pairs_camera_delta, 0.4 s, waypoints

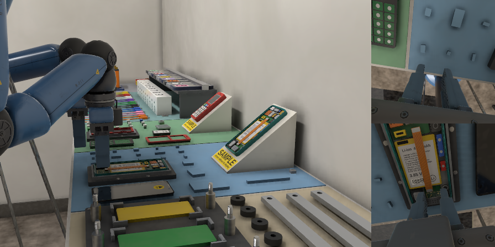R -185 80 909, 0 98 22, 24 21 -95, 25. L -272 44 1053, 1 98 22, 24 21 -95, 30. Base. Camera 314, 0 -98 -22

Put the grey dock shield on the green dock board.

R: position x=+0 y=+5 z=+1 rotation rx=+0.0 ry=-0.1 rz=+0.1 grip=-25 | L: position x=+0 y=+0 z=+0 | base forward=+0 left=+0 turn_left=+0.0
